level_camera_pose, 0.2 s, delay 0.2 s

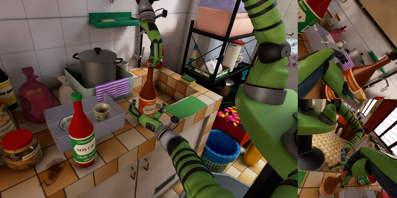R 38 284 715, -1 100 0, 33 0 -94, 28, tips 14 17 146, 23 59 144, 6 61 144. L 46 462 660, 3 0 100, 100 0 -3, 118, tips 15 24 142, 23 -109 144, 6 -109 143. Camera 607, 5 55 84, 100 -9 0
R510571429499600500533500406028t500500500i500500500m500500500 L511616415503500600600500497118t500500500i500500500m500500500

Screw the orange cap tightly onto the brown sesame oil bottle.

R510571429500600500533500406013t500509501i499493498m500496498 L512616431503500600600500497100t499490502i500508500m500509500
